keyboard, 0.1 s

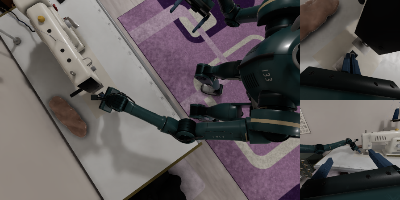R 142 700 419, -66 7 -75, -75 -10 65, 110. L -235 933 136, -56 80 23, 39 0 92, 3. Camera 960, 1 99 13, 100 -1 0

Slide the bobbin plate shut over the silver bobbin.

L> d6 f1 s8 x3
